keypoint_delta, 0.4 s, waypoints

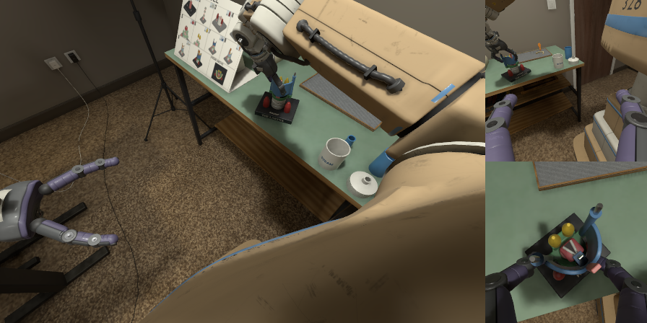R 121 448 609, 45 87 22, 44 0 -90, 65, tips 0 -40 146, 0 41 146. L -232 325 132, 92 28 29, 29 4 -96, 126, tips 0 75 146, 0 -74 147. Base. Camera 566, 0 84 54, 100 0 0

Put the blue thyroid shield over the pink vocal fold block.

R501462500493501512506501487t500493500i500506500 L500500500500500500500500500 B500500500
